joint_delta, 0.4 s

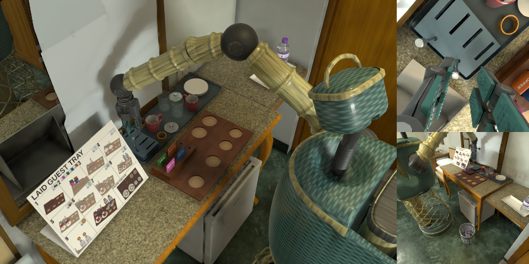R joints 128 -10 23 74 -17 -59 88, 839 77 927, -5 -6 -100, -83 -56 8, 31. Torso joints 569. Base. Camera -114 799 2178, 44 -52 -74, -76 -65 0

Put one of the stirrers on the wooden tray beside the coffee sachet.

R493498502486493493495500 B500500500
